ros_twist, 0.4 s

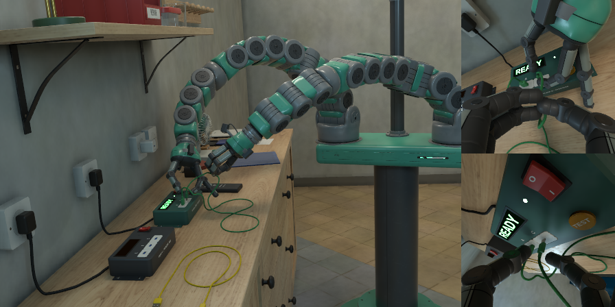R 806 -485 869, 62 26 -74, -69 63 -36, 60, tips 0 -17 145, 12 104 128, -12 16 147. L 776 -414 918, 39 -68 -62, -88 -8 -47, 0, tips 0 7 130, 12 -3 130, -12 -2 132. Camera 1986 240 1279, -88 -42 -22, -42 91 -8

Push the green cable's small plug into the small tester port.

right_twist: {linear: {x: 0.000, y: 0.000, z: 0.000}, angular: {x: 0.00, y: 0.00, z: 0.00}}
right_gripper: {position: 0.045}
right_thumb: {thumb_x: 0.000, thumb_y: 0.025, thumb_z: 0.000}
right_index: {index_x: 0.000, index_y: 0.000, index_z: 0.000}
right_middle: {middle_x: 0.000, middle_y: -0.024, middle_z: -0.002}
left_twist: {linear: {x: 0.000, y: 0.000, z: 0.000}, angular: {x: 0.00, y: 0.00, z: 0.00}}
left_gripper: {position: 0.000}
left_thumb: {thumb_x: 0.000, thumb_y: 0.000, thumb_z: 0.000}
left_index: {index_x: 0.000, index_y: 0.000, index_z: 0.000}
left_middle: {middle_x: 0.000, middle_y: 0.000, middle_z: 0.000}
